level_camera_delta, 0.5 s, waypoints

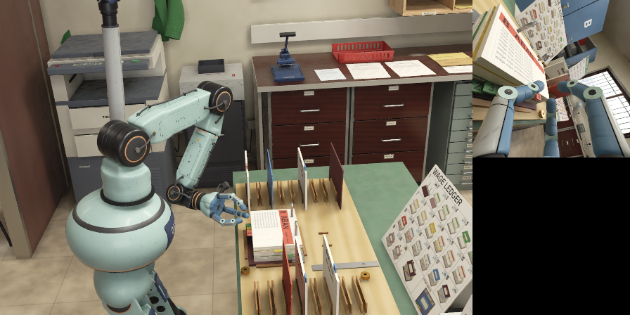R -34 942 1532, 84 2 -55, -42 -62 -66, 27, tips 0 -22 147, 18 11 146, -20 12 147. Base. Camera 1058, -2 44 90, 100 5 0

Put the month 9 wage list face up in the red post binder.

R541429549517499522498t500501500i500500500m501499500 B500500500
